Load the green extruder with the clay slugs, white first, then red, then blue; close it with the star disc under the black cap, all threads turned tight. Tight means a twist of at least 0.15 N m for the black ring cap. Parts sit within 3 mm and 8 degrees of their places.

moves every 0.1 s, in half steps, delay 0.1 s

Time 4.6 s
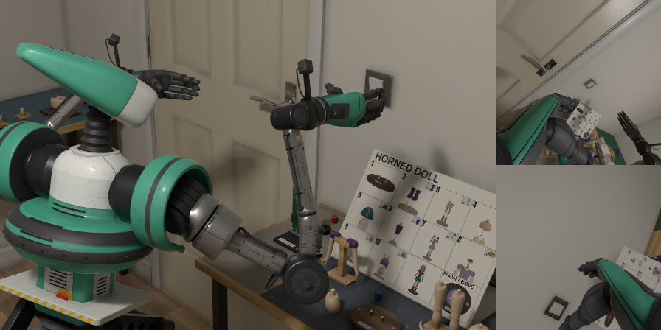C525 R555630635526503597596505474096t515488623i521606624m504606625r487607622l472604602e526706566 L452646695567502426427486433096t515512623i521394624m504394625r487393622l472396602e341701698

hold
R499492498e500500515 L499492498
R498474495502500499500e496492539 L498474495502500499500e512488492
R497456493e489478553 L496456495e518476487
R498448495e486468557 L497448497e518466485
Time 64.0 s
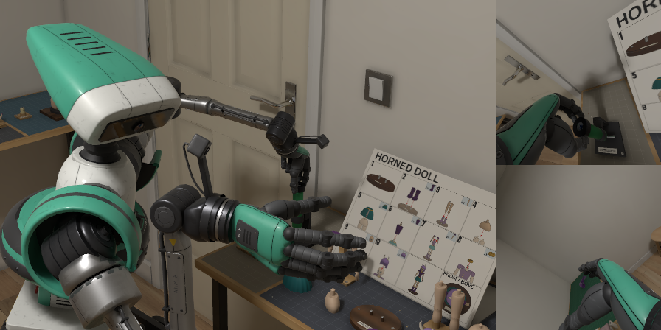C525 R526616459596503526526505404096t515488623i521606624m504606625r487607622l472604602e468699467 L529709679499600500444499417029t514476624i524431626m506432626r490460562l479460556e434656695

L499498498500606500500t503482496r500500497l500500498
L499498498500606500500
L499498498499602498500r500499497l500499498
L499498498497598499500e486508498
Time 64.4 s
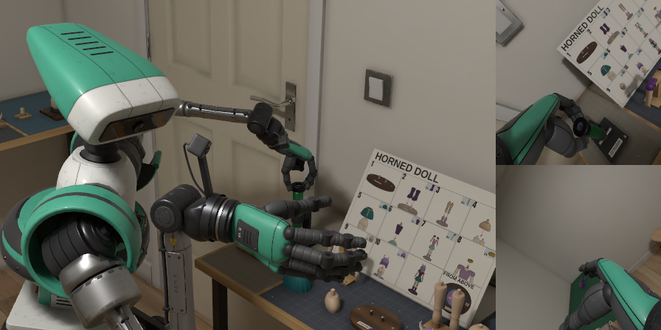C525 R526617459596503526526505404096t515488623i521606624m504606625r487607622l472604602e468699467 L529709679499600501404499472029t514476624i524431626m506432626r490460559l479460554e424660695

L499498498498596501500
L499498498498596501500r500499499l500499498
L498498496498598501500
L498498496500604500500
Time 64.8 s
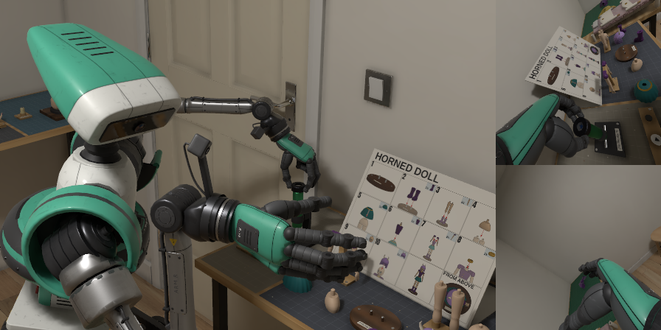C525 R526617459596503526526505404096t515488623i521606624m504606625r487607622l472604602e468699467 L529709679499600500413499549029t515476624i524431626m506432626r490459557l478459552e428659695

L497498497499608498500r500499499
L497498499499610498500e598464484
L497498499500610500500
L497498499502610499500r499499499
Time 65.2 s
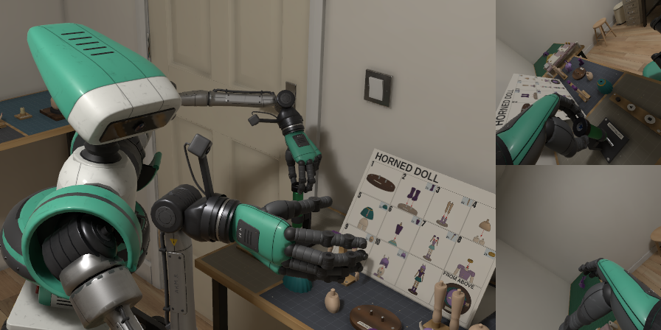C525 R527617459596503526526505404096t515488623i521606624m504606625r487607622l472604602e468699467 L530709679500600500473500596029t514476624i524431626m506432626r490458556l478459551e447652691

L497498499500610500500
L497498499501610502500e598488446
L497498499501594502500
L498498501501552502500
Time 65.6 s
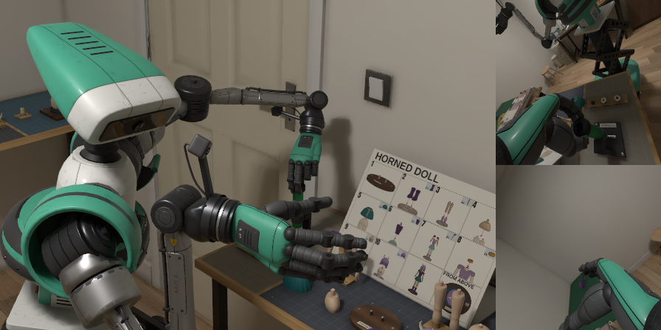C525 R527617459596503526526505404096t515488623i521606624m504606625r487607622l472604602e468699467 L530709679500600500550500587029t515476625i524431625m506432626r490457556l478459551e467650682

hold
L498498501502502499500
hold
hold
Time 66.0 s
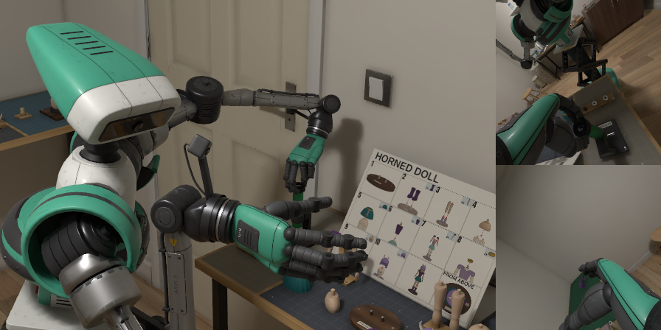C525 R526617459596503526526505404096t515488623i521606624m504606625r487607622l472604602e468699467 L530709679500600500562500578029t515477625i524431625m506433625r490457556l478459551e468650680

L498498501500504500500t501489498i500506499m500506498
L498498501500506500500t500498500i500501500m500501500
L498498501500502500500t500501500i500499500m500499500
L498498501500488500500t500501500i499498500m500498500
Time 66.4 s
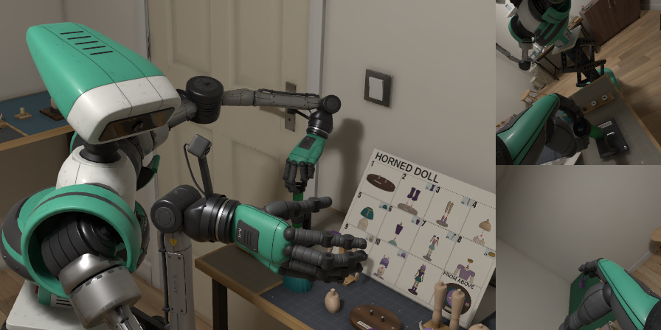C525 R526617459596503526526505404096t515488623i521606624m504606625r487607622l472604602e468699467 L530709679500600500564500577031t515477625i524431626m506432626r490457556l478459551e469650680

L498500501500450500500t500502500i500498500m500498500
L498500501500412500500t501502500i500497500m500498500e434504543
L498498501500392500500t501506500i500494500m500493500r500501502l500501502
L498498501497386499500t500504500i500495500r500501504l500501503
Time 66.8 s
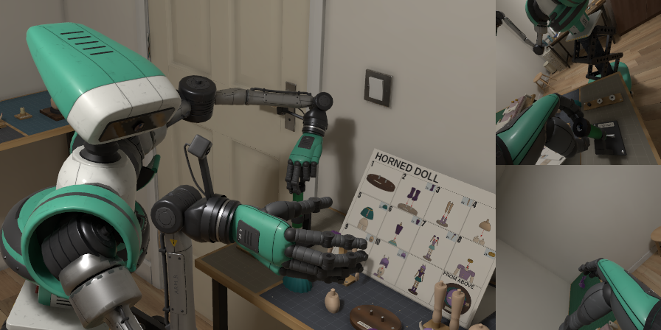C525 R527617459596503526526505404096t515488623i521606624m504606625r487607622l472604602e468699467 L529709679500600501535499594036t515480625i524428626m506430626r490457556l478459551e462651685

L500496500497386499500r501503505l501502506
L500498500499388498500t500500499r500501506l500500504
L499498498499388498500r500500504l500500502
L499498498498388496500t500499500r500499503l500500502
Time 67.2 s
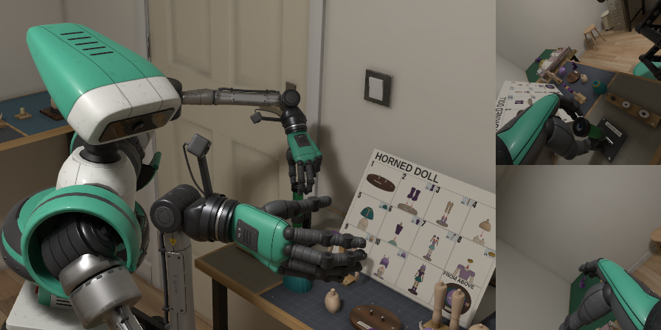C525 R526616459596503526526505404096t515488623i521606624m504606625r487607622l472604602e468699467 L529709679499600501455498589045t515483625i524424626m506423626r490460561l478460556e440655694

L500498500498392496500m501500499r500500502
L502498499499398498500r500500502e445524499
L502498499499404498500r500500502l501500502
L502498499501406497500
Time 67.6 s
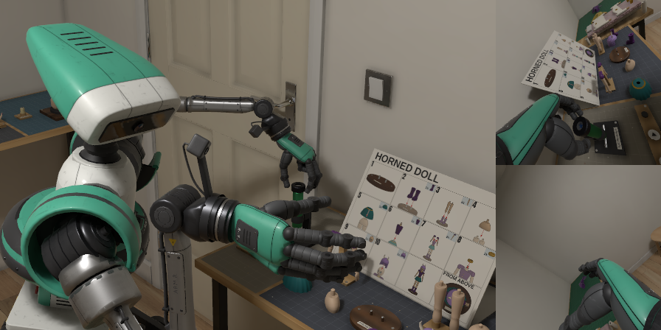C525 R526617459596503526526505404096t515488623i521606624m504606625r487607622l472604602e469699467 L529709679499600500403499523044t515483625i524423626m507423625r490460565l478460558e422661695

L501498497501404497500
L499498498500400500500l500501501
L502498499500394500500
L502500499502390499500e578472497
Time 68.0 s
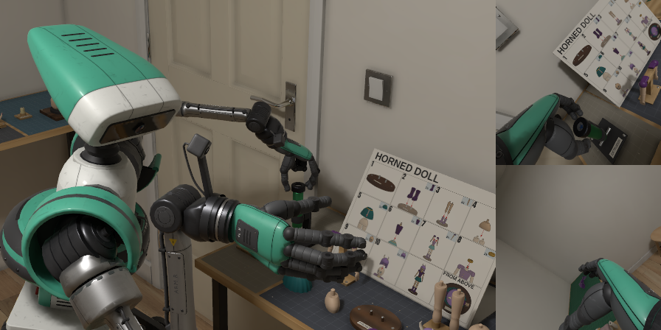C525 R526616459596503526526505404096t515488623i521606624m504606625r487607622l472604602e469699467 L529709679499600499411499453044t515483625i524423626m507423625r490459566l479461560e428659695

L501500497502388499500e594462490
L502498499501388502500
L500500500501388502500e608462471
L499502498501388502500
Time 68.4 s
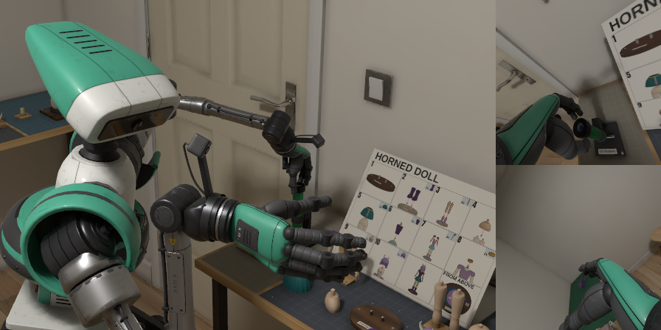C525 R526616459596503526526505404096t515488623i521606624m504606625r487607622l472604602e468699468 L530709680501600499464499407044t515483625i524423626m507423625r490459566l478461560e442653693

L500498500501388502500
L499500498499388503500e584490457
L499500498499402503500
L499498498499442503500
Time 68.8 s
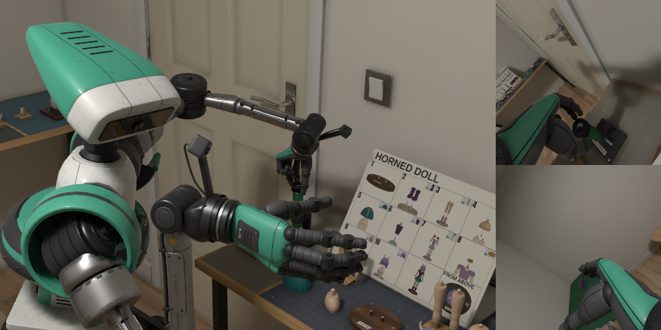C525 R526617459596503526526505404096t515488623i521606624m504606625r487607622l472604602e468699467 L530709680501600500543499410044t515483625i524423626m507423625r490459566l478461560e461649685

hold
hold
hold
hold
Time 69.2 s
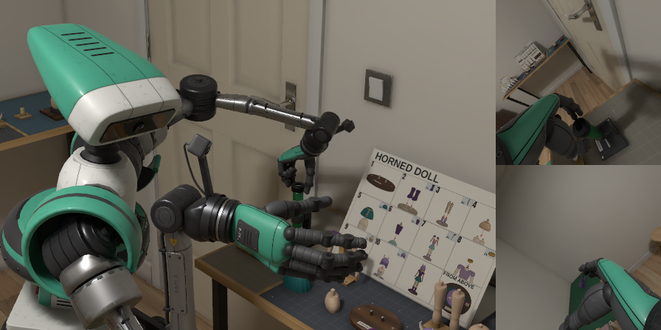C525 R526616459596503526526505404096t515488623i521606624m504606625r487607622l472604602e469699467 L529709679500600500565500424044t515483625i524423626m507423625r490459566l478461560e465649683

hold
hold
L499500503
hold
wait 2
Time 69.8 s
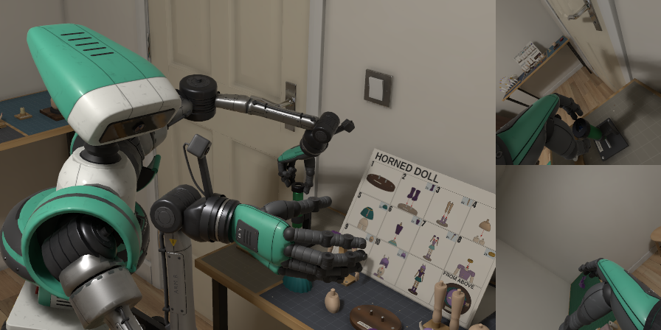C525 R526617459596503526526505404096t515488623i521606624m504606625r487607622l472604602e469699467 L529709680500600500565500424044t515483625i524423626m507423625r490459566l478461560e465650683

L500498500500496500500t500496500i500505500m500503501
L500498500500494500500t500495500i500506500m500505501
L499500498500498500500t500495500i500506500m500505500
L499500498500506500500t500495500i500506500m500506500
